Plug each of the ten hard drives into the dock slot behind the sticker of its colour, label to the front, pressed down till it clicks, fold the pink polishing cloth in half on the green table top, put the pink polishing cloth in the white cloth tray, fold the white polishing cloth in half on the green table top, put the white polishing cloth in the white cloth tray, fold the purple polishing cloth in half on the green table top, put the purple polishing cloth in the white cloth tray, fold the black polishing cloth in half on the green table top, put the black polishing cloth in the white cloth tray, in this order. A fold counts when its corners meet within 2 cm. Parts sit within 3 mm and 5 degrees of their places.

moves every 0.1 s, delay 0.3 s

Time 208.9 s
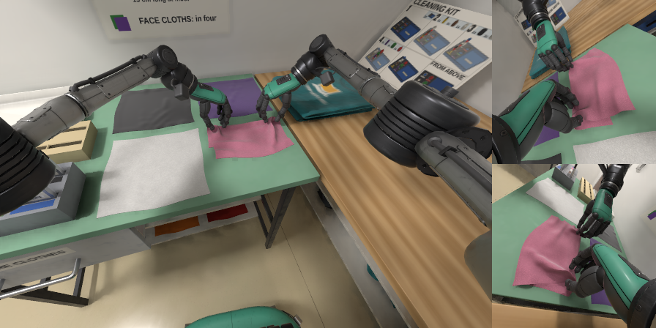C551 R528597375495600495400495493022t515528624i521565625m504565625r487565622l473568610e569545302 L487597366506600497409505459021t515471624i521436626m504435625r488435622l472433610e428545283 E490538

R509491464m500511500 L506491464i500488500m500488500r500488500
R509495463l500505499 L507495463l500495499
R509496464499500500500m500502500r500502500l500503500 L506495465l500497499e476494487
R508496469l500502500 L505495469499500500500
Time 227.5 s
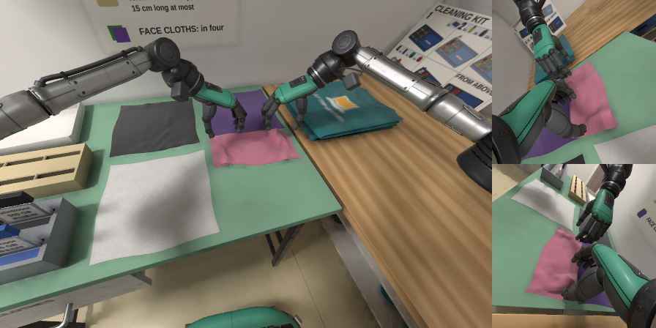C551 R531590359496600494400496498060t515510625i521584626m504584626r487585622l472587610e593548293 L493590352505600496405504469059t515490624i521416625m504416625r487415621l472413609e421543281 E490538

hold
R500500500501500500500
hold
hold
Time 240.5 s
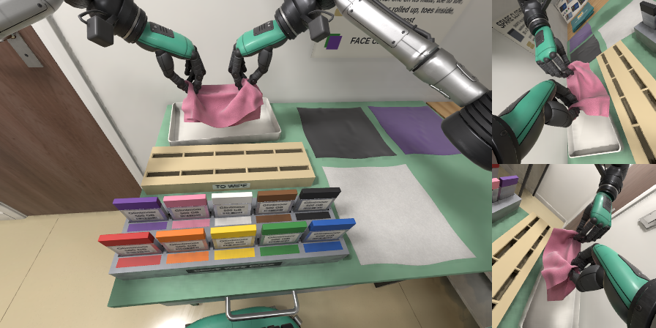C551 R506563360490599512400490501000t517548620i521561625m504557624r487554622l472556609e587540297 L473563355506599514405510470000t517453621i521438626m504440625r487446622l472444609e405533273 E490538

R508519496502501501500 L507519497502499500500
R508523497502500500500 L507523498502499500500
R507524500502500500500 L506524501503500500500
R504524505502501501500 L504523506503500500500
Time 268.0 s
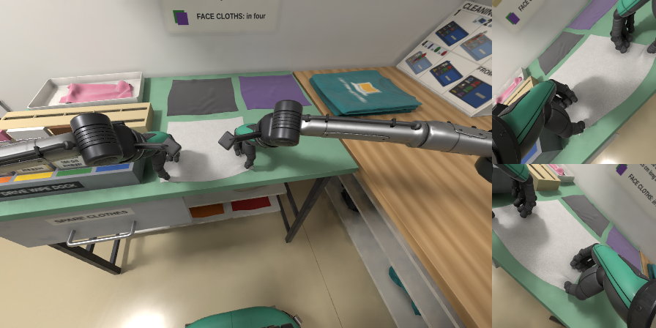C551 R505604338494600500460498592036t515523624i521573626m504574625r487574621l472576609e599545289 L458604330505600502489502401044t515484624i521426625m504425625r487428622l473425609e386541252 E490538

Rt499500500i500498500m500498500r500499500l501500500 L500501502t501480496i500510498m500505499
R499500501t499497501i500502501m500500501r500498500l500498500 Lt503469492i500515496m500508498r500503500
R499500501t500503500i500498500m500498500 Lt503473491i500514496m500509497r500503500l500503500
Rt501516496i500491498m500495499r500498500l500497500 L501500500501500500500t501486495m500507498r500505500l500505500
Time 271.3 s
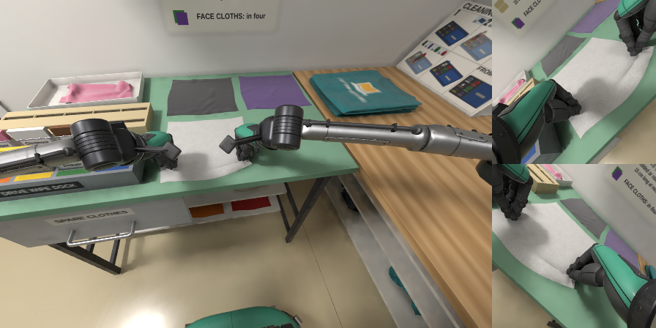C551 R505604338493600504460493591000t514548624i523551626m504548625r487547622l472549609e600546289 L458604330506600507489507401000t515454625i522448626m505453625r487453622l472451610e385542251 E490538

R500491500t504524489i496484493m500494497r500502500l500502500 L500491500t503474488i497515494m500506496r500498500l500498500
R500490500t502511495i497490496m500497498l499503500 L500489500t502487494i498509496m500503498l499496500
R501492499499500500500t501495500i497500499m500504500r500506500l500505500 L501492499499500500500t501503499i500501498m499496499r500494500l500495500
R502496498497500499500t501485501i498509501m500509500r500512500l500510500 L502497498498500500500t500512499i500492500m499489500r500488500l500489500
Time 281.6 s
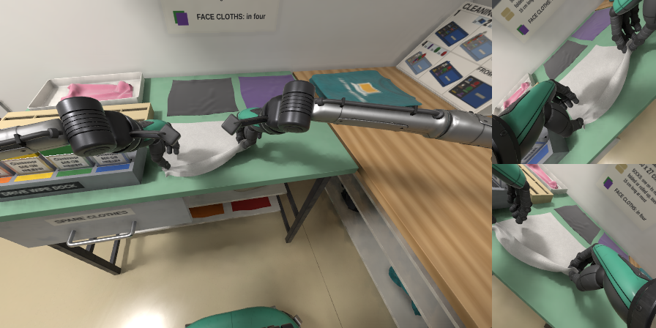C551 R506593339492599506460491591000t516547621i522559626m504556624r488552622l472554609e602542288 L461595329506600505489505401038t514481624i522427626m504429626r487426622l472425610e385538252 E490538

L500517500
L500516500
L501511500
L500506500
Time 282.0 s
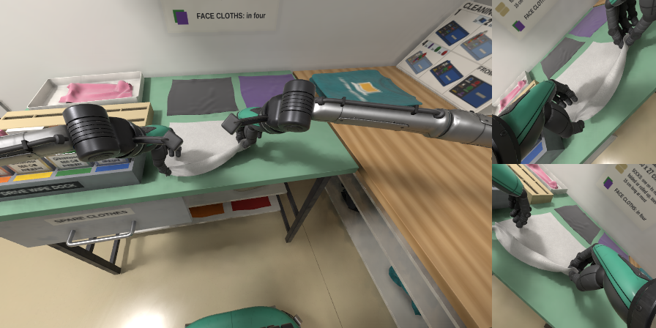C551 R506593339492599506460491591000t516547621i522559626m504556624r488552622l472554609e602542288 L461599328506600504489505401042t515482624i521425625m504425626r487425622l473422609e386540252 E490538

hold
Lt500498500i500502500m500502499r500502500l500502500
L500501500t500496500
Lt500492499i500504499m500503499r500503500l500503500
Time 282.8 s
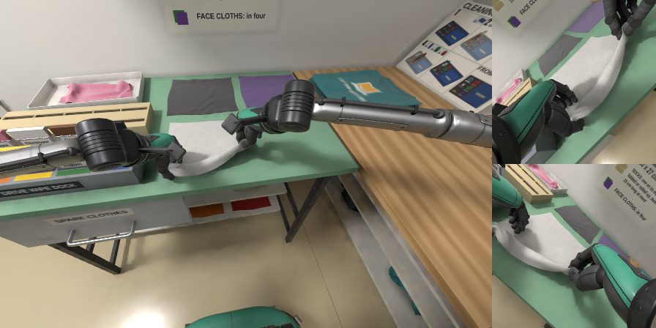C551 R506593339492599506460491591000t516547621i522559626m504556624r488552622l472554609e602542288 L461604328506600504489505401030t516474623i521430624m504428624r487428622l473425609e386541253 E490538

L500499501i500504500m500505500r500506500l500507500
Lt500501501r500505500l500505500
L501500501501500500500t500502501m500503500r500504500l500504500
L501500501t500502501i500501500r500504500l500503500
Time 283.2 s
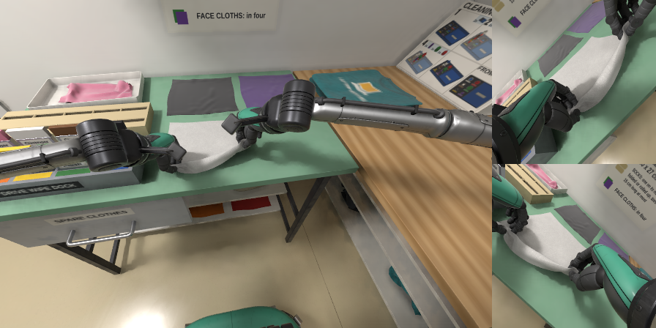C551 R506593339492599506460491591000t516547621i522559626m504556624r488552622l472554609e602542288 L461604329506600505489505401006t516459620i521439624m504436624r487435622l473434609e386542253 E490538

Lt500502501m500502500l500503500
L500499501501500500500t500499501i500502500r500502500
L500499501t500497500i500503500m500502500
L500500501r500502500l500501500
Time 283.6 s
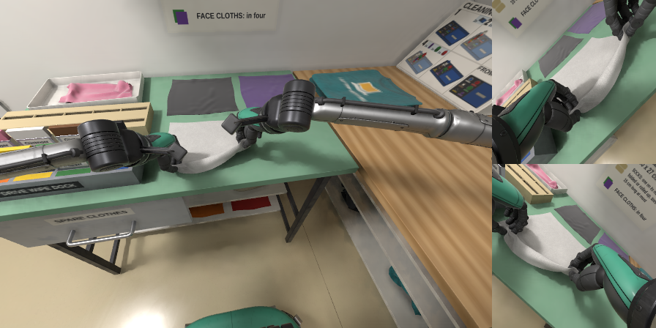C551 R506593339492599506460491591000t516547621i522559626m504556624r488552622l472554609e602542288 L461604330506600506489506401007t516461621i521440624m504438624r487440622l473437609e386542253 E490538

L500500501m500502500r500502500l500502500
Lt499502501i500500501r500502500l500503500
Lt499504502i500499501r500502500
Lt499505502m500500501
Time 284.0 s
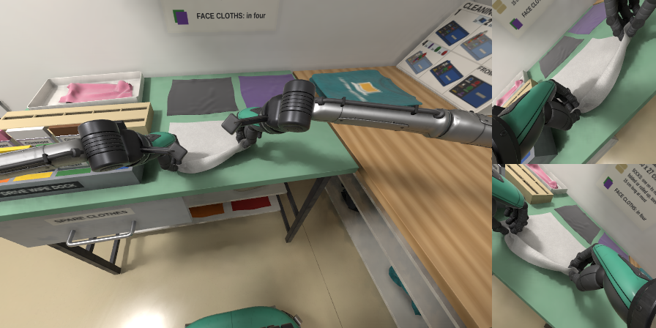C551 R506593339492599506460491591000t516547621i522559626m504556624r488552622l472554609e602542288 L461604330506600506489507401002t516459621i521442624m504440624r487442622l473440609e386542253 E490538

Lr500502500l500502500
Lt500503501
Li500499500
Lr500501500
L500500500501500500500t500502501r500499500l500499500
Lm500501500r500497500l500497500
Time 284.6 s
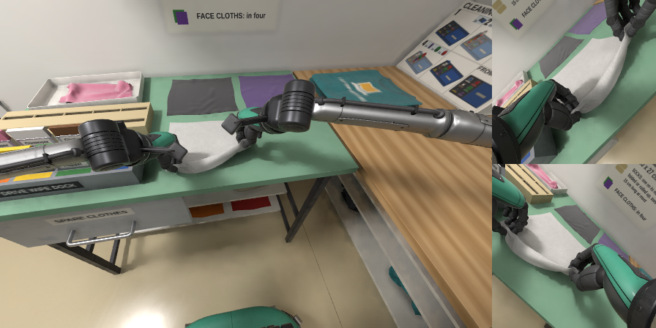C551 R506593339492599506460491591000t516547621i522559626m504556624r488552622l472554609e602542288 L461604330506600506489507401007t515463623i521441625m504441625r487445622l473443609e386542253 E490538

L500500499t500501500i500499500r500499500l500499500
Lt500492498i500504499m500502499r500501500l500501500
Lt501485495i500508498m500504499r500502500
Lt502482493i500509497m501505498
Lt503478489i499512495m501506497r500502500l500501500
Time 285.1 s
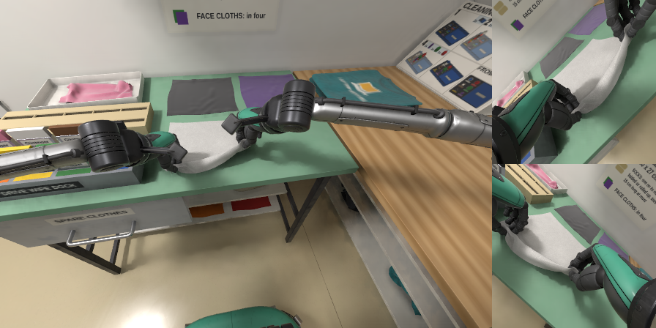C551 R506593339492599506460491591000t516547621i522559626m504556624r488552622l472554609e602542288 L461604330506600507489508401007t516463623i521440625m504441625r487443622l473441609e386542253 E490538

Lt503478489i499513495m500506498l500502500
hold
Lt503478489i499514495m500506498
Lt503477489i499515495r500501500l500501500
Lm501506497
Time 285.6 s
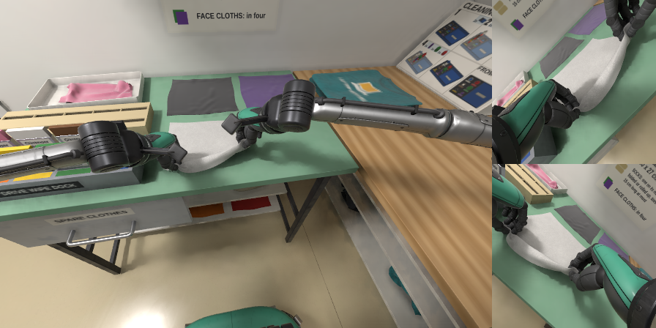C551 R506593339492599506460491591000t516547621i522559626m504556624r488552622l472554609e602542288 L461604330506600507489508401000t515456622i520443625m504445624r487446622l473445609e386542253 E490538

L500497500i500516494r500502500l500501500
L499494501t503476488m501507497l500502500
L499489502
L498484502
L498480502
L498479503501500500500e499489499
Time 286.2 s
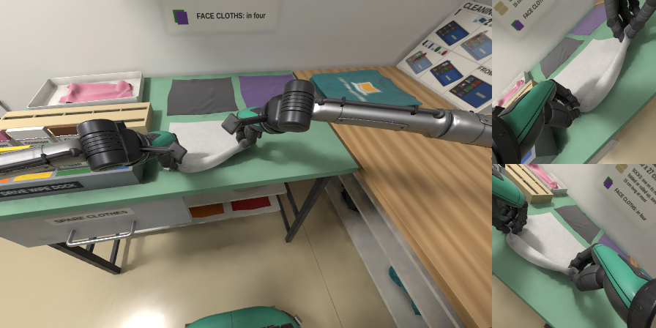C551 R506593339492599506460491591000t516547621i522559626m504556624r488552622l472554609e602542288 L461602331506600507489508401000t516456622i522443625m505445624r487448622l473447609e386541253 E490538

L499483502
L500489501
L500495501
hold
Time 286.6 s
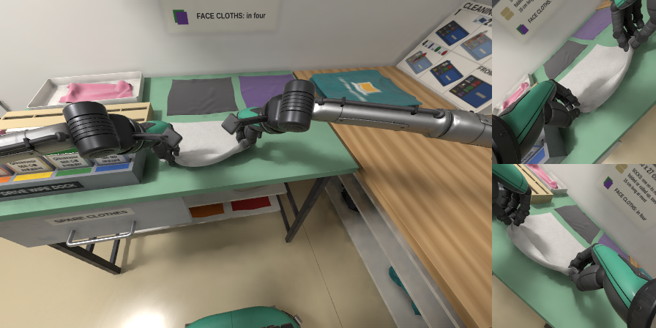C551 R506593340492599506460491591000t516547621i522559626m504556624r488552622l472554609e602542288 L460595332506599508489509401000t516456622i522443625m505445624r487448622l473447609e386538252 E490538

hold
hold
hold
hold
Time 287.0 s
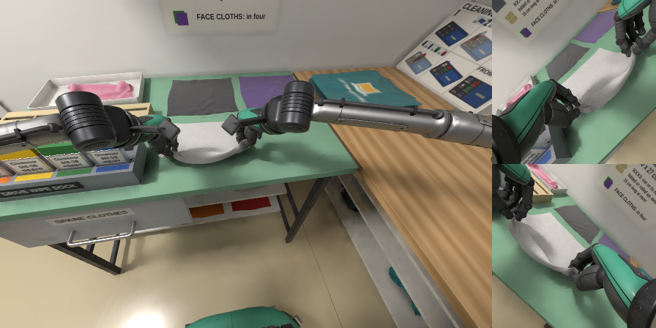C551 R506593340492599506460491591000t516547621i522559626m504556624r488552622l472554609e602542288 L460593332506599508489509401000t516456622i522443625m505445624r487448622l473447609e386537252 E490538

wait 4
R501496500499500500500 L500496499
R501491500 L501491500
R503484500 L501484500499500500500
R504479500e502488499 L502478500
R505472500 L502472501
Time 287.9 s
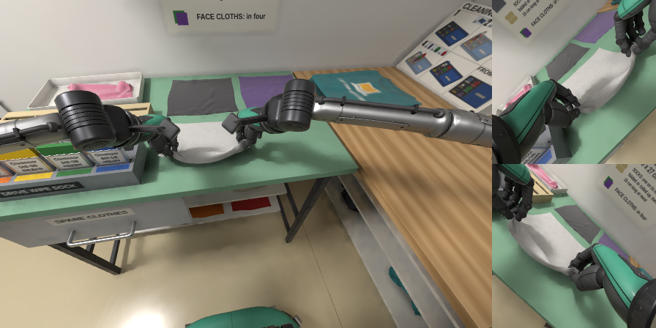C551 R506592340492600505460492591000t516547621i522559626m504556624r488552622l472554609e602541288 L460592332506599508489509401000t516456622i522443625m505445624r487448622l473447609e386537252 E490538

R505468500499500499500 L503468500
R505466499 L503465500499500500500
R505466499 L503465499e502484502
R505466498 L503466499
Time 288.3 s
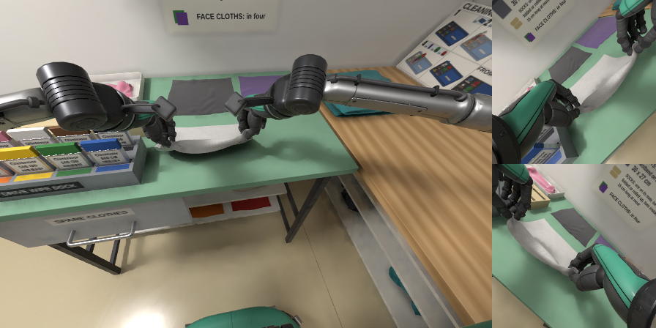C551 R508581340492600505460492591000t516547621i522559626m504556624r488552622l472554609e603536287 L461581332506600507489508401000t516456622i522443625m505445624r487448622l473447609e386533253 E490538

R504465497499500500500 L503466497
R504466497 L503466496499500500500
R503467497 L503466496
R503470497e500488499 L503470497
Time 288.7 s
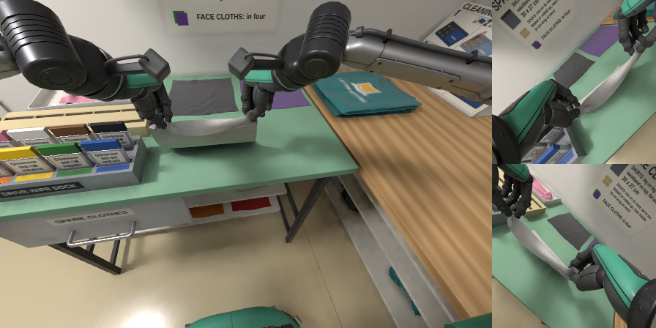C551 R510567339492600504460493591000t516547621i522559626m504556624r488552622l472554609e604532286 L462567332506600506489507401000t516456622i522443625m505445624r487449622l473447609e387528254 E490538

R503474497499500499500e500487499 L503475498499500500500
R502482498 L502482498
R501488499 L501488498
L500494499
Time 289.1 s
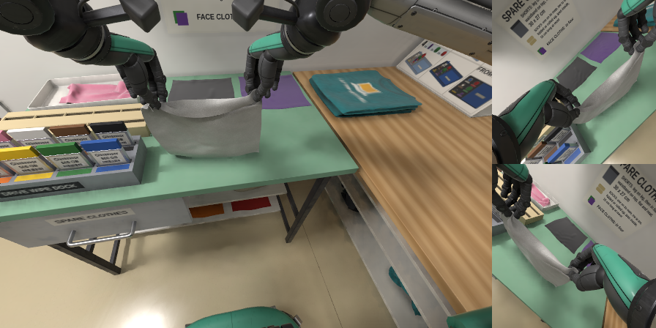C551 R511554338493600503460494591000t516547621i522559626m504556624r488552622l472554609e604527286 L464554330506600505489506401000t516456622i522443625m505445624r487449622l473447609e388523255 E490538

R500497499
hold
hold
R500500500
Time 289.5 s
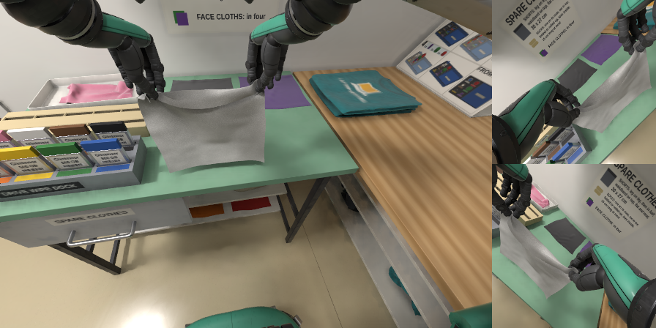C551 R512552337493600503460495592000t516547621i522559626m504556624r488552622l472554609e604525286 L464552330506600505489506401000t516456622i522443625m505445624r487449622l473447609e388522255 E490538

hold
hold
hold
hold
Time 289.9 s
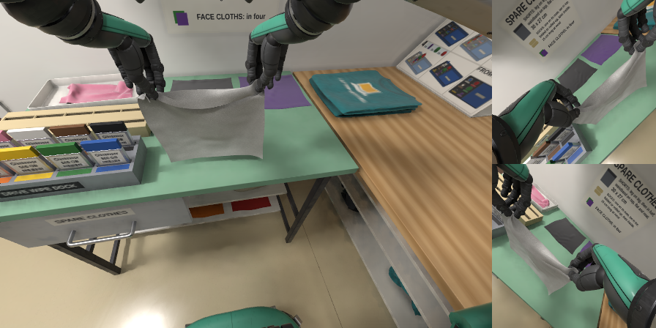C551 R511552337493600503460495591000t516547621i522559626m504556624r488552622l472554609e603525286 L464552330506600505489505401000t516456622i522443625m505445624r487449622l473447609e389522255 E490538

L500499501
R500501502 L500500503
R499503506 L499501506
R498506511 L498502511
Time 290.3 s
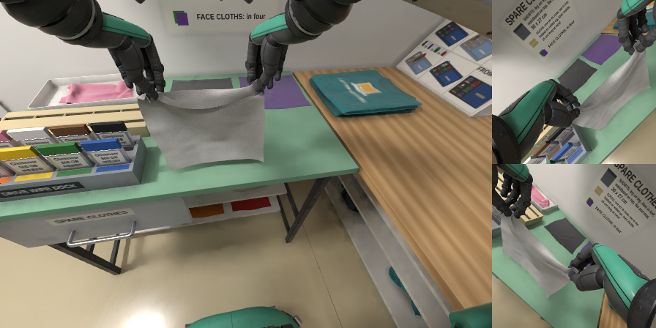C551 R511552337493600503460495591000t516547621i522559626m504556624r488552622l472554609e603525286 L464552330506600505489505401000t516456622i522443625m505445624r487449622l473447609e389522255 E490538

R498509515 L497503516e505498506
R497514520 L496507521
R497517523 L496512524
R496520524 L495518525
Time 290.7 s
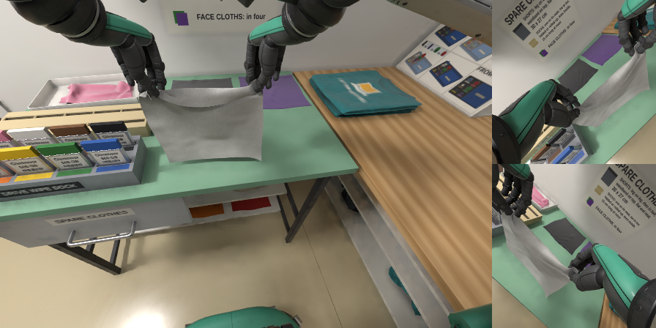C551 R511554341493600503460495591000t516547621i522559626m504556624r488552622l472554609e602526287 L463553334506600505489505401000t516456622i522443625m505445624r487449622l473447609e390522257 E490538

R496522525 L495520525
R496523525 L495521525
R496523525 L495522524
R496523525 L495523524
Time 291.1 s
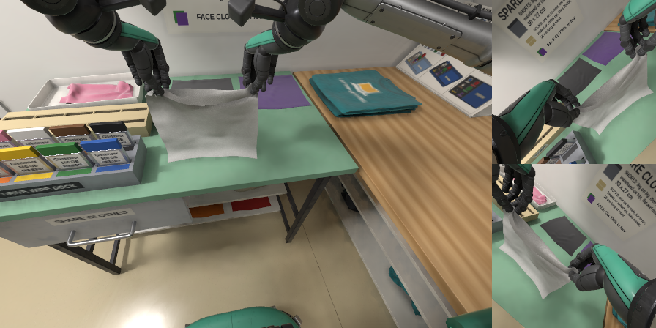C551 R509562351493600502460495591000t516547621i522559626m504556624r488552622l472554609e598530290 L462559345506600504489505401000t516456622i522443625m505445624r487449622l473447609e393525261 E490538

R496523525e489506507 L495523524e509506510
R496523525 L495522525
R497523525 L495521525501500501500
R497523524 L495521523
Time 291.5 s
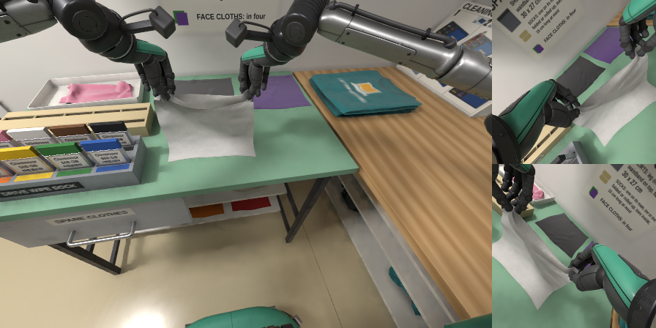C551 R507573363493600502460495591000t516547621i522559626m504556624r488552622l472554609e594533294 L460570356506600504489505401000t516456622i522443625m505445624r487449622l473447609e396528265 E490538

R497521523 L496520522
R497518520 L496516519
R498514516 L497513515r500501500
R499510511 L497509510
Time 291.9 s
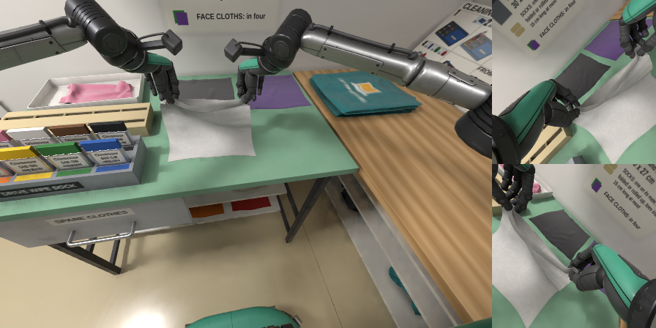C551 R506581372493600502460495591000t516547621i522559626m504556624r488552622l472554609e588537297 L459577364506600504489505401000t516456622i522443625m505445624r487449622l473447609e401532270 E490538

R500505506 L498506506
R500502503
hold
hold
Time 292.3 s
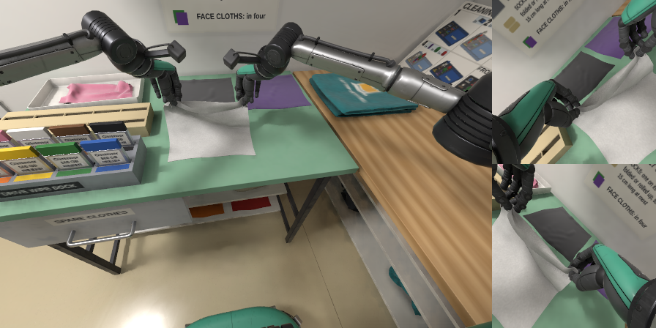C551 R505586377493600502460495591000t516547621i523559626m504556624r488552622l472554609e584539298 L458582369506600504489505401000t516456622i522443625m505445624r487449622l473447609e404534272 E490538

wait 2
R501501498498500499500 L500501499498500500500
R502502497497501499500 L500503497496500500500
R502504494496501498500l500499500 L500506493495500500500
R503507491496501498500 L500508490496501501500
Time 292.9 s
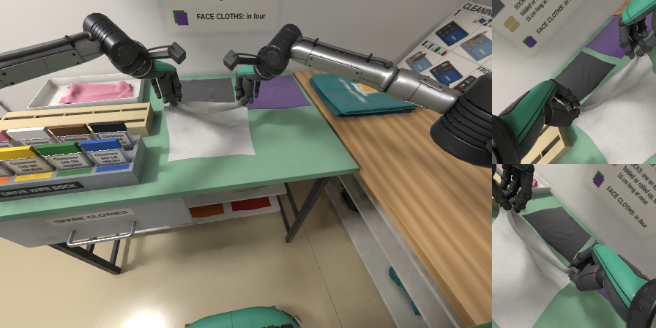C551 R505586377493600502460496591000t516547621i523559626m504556624r488552622l472554609e584539298 L458582369506600504489505401000t516456622i522443625m505445624r487449622l473447609e404534272 E490538

R504510488496500498500 L500512486496501501500
R506512485496500498500e507499497 L500515483495500501500
R506514482495501498500 L500518480495500501500
R507514480495501498500r500499500 L501519478495501501500m500508497
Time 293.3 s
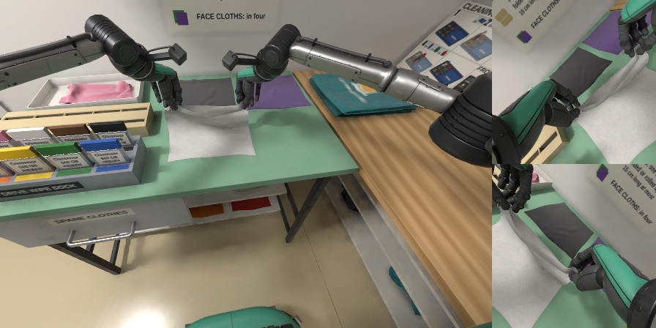C551 R506588374495600497461501592000t516547621i523559626m504555624r488552622l472554609e584540298 L458585366505600499488499401000t516455622i522443625m505445624r487449622l473447609e404535272 E490538

R506517478495501498500 L500520477495501500500e491503493
R506516479496501498500 L500519478495500500500i498517493
R505516481496501497500 L500518479495500501500t503476488
R505513483496501497500 L500517480495500501500
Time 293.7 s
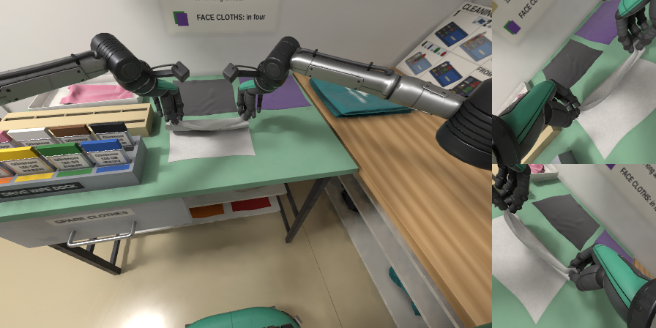C551 R508594366497600491461508592000t516547621i523559626m504555624r488552622l472553609e587541297 L459592358504600492487492401000t516455622i522442625m504445625r487449622l473447609e401537270 E490538

R504511486495501498500 L500514484495500501500
R504509489495501498500 L500511487495501501500l500501500
R503507493495500497500 L499508491495501501500
R503505496496500497500 L499506494495500501500
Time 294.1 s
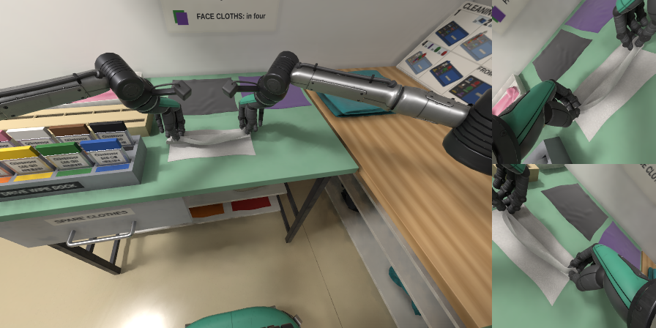C551 R509600357500599484463515592000t516548621i523559626m504555624r488551622l472553609e589542296 L460600349504599485487485402000t516455622i523442625m504446625r487449622l473447609e399538268 E490538

hold
hold
hold
R500501501 L499502500
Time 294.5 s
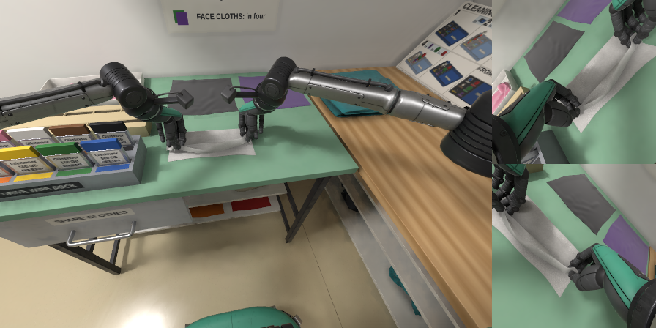C551 R509602355502598479463520591000t517548621i523559626m504555624r488551622l472553609e588542296 L460602346503598479486480403000t516455622i523442625m504446625r487449622l473448609e399539268 E490538

R498503502 L500503501
R500502501t501513494i497486495m500496498r500502500l500502501 L499503499t501484492i497513495m500505497r500498500l500498500
R502500498t499498500i498494498m500501500r500506500l500505501 L499500497t500498499i498506498m500500499r500495500l499494500
R503499496t499485503i499502499m500506501r500507499l499509500 L499499495t499512502i499496500m500493501r500490500l500491500
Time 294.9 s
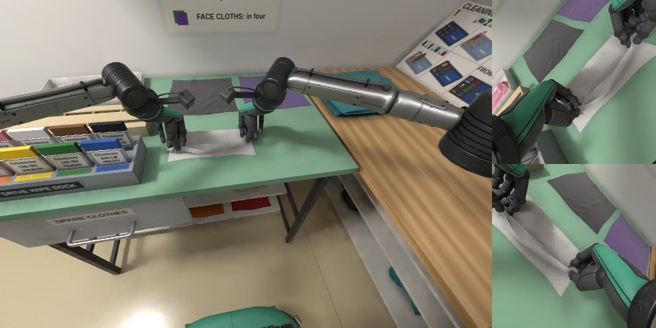C551 R509603355503598479463521591000t516548621i523559626m504555624r488551622l472553609e588543296 L460603346502598479486480403000t516455622i523442625m504446625r487449622l473448609e400539268 E490538

R503499496t499487504i500500499m500503501r500506500l500506500 L499499495t499509502i500499500m500496501r500494500l500494500
R502499496t499483503i500507500m500508501r500509500l500507500 L499499495t499515502i500494500m500492501r500491500l500492500
R501498495t500494501i500503501m500503500r500505500l501503500 L500499495t500505501i500498500m500498500r500497500l500496500
R501498496t500493500i500507501m500507500r500508500l501508500 L500498496t500507500i500494500m500494500r500493500l500492500
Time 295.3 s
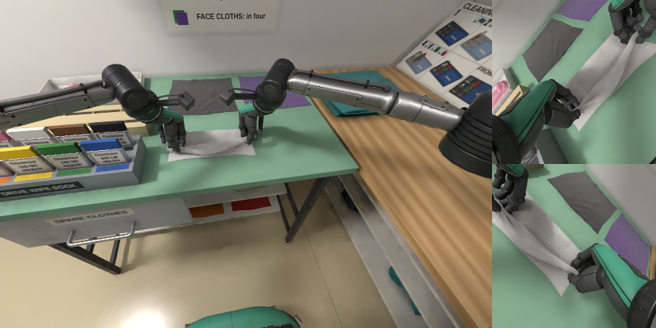C551 R509603354503598479464521591008t515536624i521559625m504559625r488558621l472561609e589543296 L460603345502598479487480403007t515463624i521441625m504441625r487441622l473440609e399539268 E490538

R501498496t500495499i500506500m500506500r500506500l500507500 L500498497t500506500i500493500m500493500r500493500l500493500
L500499498i500494500l500494500
Rt500498500l500502500
hold
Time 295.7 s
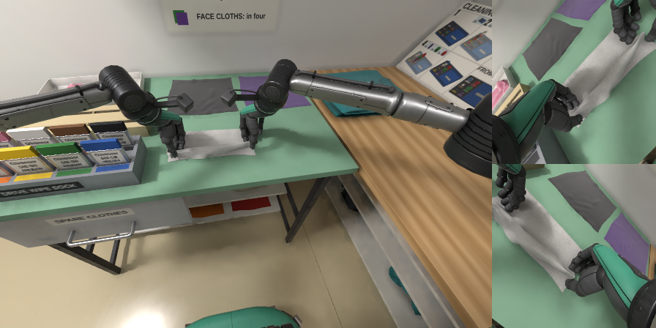C551 R510602352503598479464521591027t515526624i521568625m504568625r488568621l472570609e590543295 L460602343502598479487480403026t515474625i521433625m504433626r487432622l473430609e398539267 E490538

hold
hold
R499498500503500501500t500499500i500501500m500501500r500501500l500501500 L500499498t500502500i500498500m500499500r500499500l500498500
R498496501506500503500e505496498 L500499497
R498496504506500503500 L499498496t500506500i500494500m500494500r500494500l500494500
